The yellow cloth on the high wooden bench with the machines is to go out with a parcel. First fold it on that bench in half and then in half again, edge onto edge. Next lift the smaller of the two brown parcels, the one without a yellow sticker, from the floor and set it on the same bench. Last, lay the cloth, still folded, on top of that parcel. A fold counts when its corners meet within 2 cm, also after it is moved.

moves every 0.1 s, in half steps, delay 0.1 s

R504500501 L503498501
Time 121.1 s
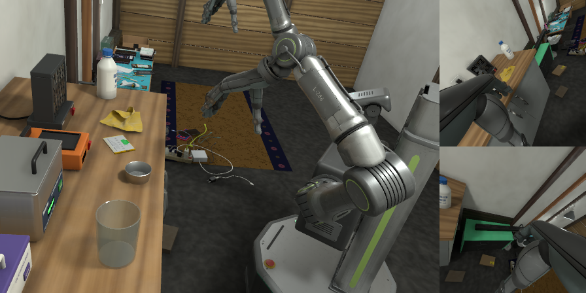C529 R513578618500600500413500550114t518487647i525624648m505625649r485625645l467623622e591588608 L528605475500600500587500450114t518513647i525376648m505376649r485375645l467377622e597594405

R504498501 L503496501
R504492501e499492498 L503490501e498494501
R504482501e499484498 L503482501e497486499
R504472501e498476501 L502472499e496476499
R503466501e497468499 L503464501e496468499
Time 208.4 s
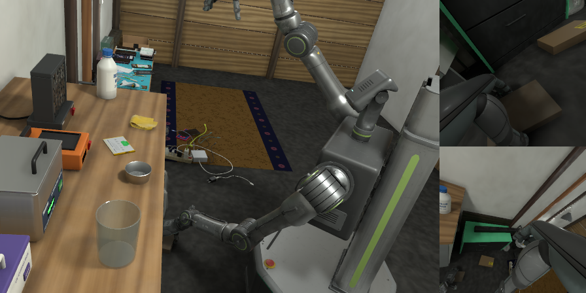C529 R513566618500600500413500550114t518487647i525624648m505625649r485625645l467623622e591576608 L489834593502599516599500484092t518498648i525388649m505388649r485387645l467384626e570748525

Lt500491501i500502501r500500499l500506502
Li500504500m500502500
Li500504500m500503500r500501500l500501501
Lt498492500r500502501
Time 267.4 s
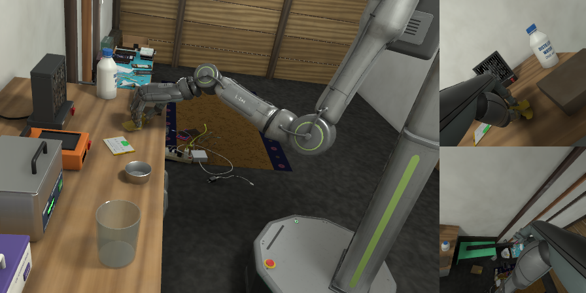C529 R513408618500600500413500550114t518487647i525624648m505625649r485625645l467623622e591419608 L463633509468595499595532504000t520451649i527436650m504442650r485443645l468441630e577601464

L478498497501500458500
L482502497501500462500
L486506500501500468500
L492506500501500480500
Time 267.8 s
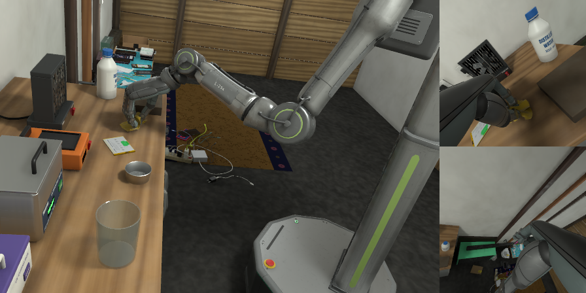C529 R513409618500600500413500550114t518487647i525624648m505625649r485625645l467623622e591419608 L460634509491600500600509504000t520451649i527436650m504442650r485443645l468441630e562595462

L498502500
hold
hold
hold
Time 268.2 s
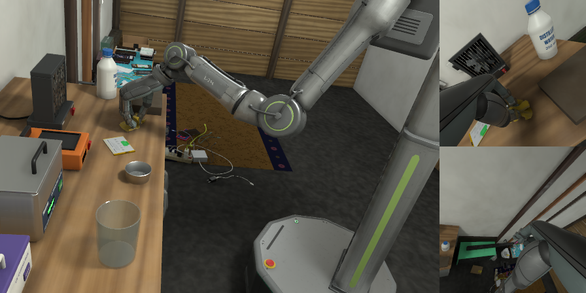C529 R513408618500600500413500550114t518487647i525624648m505625649r485625645l467623622e591419608 L459634509500600500600500504000t520451649i527436650m504442650r485443645l468441630e557592463

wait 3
L502500500
hold
hold
Lt501472488i497516493m502507495r500499500l499499500
Lt500485494i497507497m501498498r499492501l499494500
Lt499506498i498489500m501485499r499479502l498482501
Lt498518499i498486499m500477501r500478500l500479500
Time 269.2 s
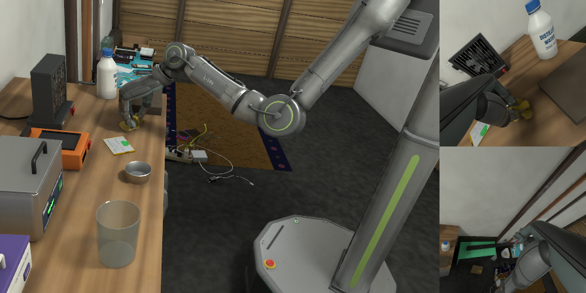C529 R513408618500600500413500550114t518487647i525624648m505625649r485625645l467623622e591419608 L459634509500600500600500504000t519451648i527435650m505440649r485441645l467439630e556592463

Lt499521500i499483499m500481500
Lt499515501i500491499m500491500l501492499
L504496502t500505501i500497500
hold
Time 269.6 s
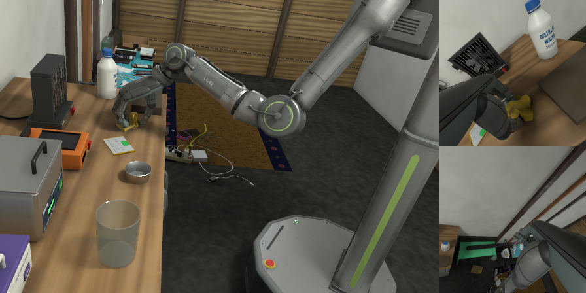C529 R513409618500600500413500550114t518487647i525624648m505625649r485625645l467623622e591419608 L459635509500600500600500504032t518469647i525419649m505419649r485419645l467418630e557592463

Lt500499500
L502498500
L502500500
hold
L502500500
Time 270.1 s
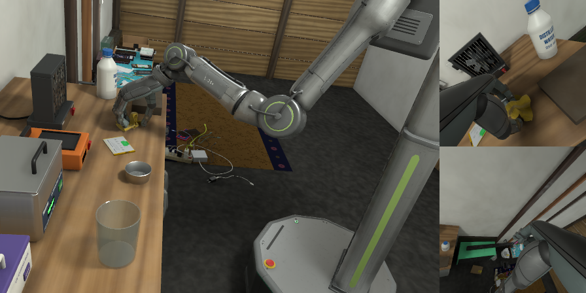C529 R513408618500600500413500550114t518487647i525624648m505625649r485625645l467623622e591419608 L459635509500600500600500504032t518469648i525419649m505419649r485419645l467417630e557592463

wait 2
Lt500501500i500499500m500499500r500499500l500499500
Lt500505500i500495500m500496500r500495500l500495500
L504500500t500508500i500490500m500493500r500492500l500492500
Lt500510500i500486500m500490500r500490500l500490500
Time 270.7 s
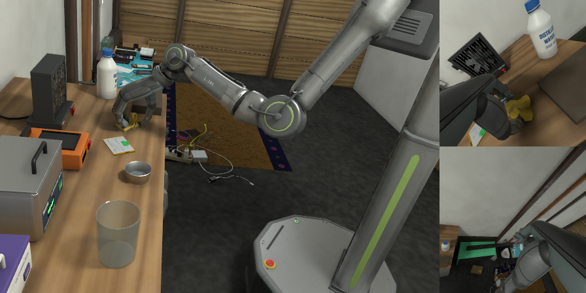C529 R513408618500600500413500550114t518487647i525624648m505625649r485625645l467623622e591419608 L459635509500600500600500504038t518472648i525417649m505416649r485416645l467414630e557593463

Lt500511500i500484499m500489500r500489500l500490500
Li501486499l500493500
hold
hold
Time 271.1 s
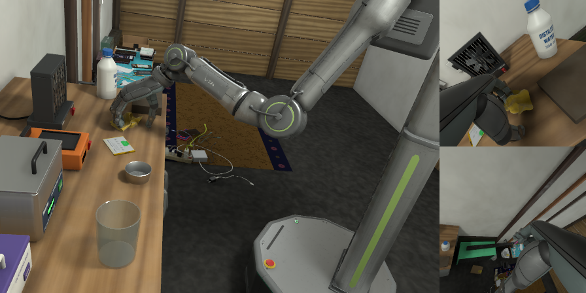C529 R513408618500600500413500550114t518487647i525624648m505625649r485625645l467623622e591419608 L459635509500600500600500504064t518484648i525399648m505405649r485404645l467402630e557593463

Li500499500
Li500501501m500499500
L502500502i500503501
Li500504501m500499500
Li499505501
L502500500
Li500505500
